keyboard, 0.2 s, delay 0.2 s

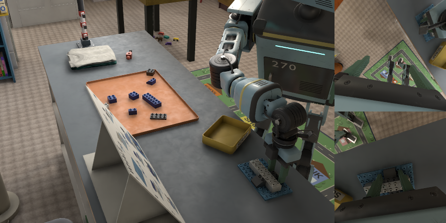R 334 754 806, 0 100 0, 35 0 -94, 43. L 541 545 874, 0 100 0, -89 0 46, 110. Base. Camera 780, 0 55 84, 100 0 0

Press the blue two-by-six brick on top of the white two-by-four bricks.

R> a10 r33 w13 e3
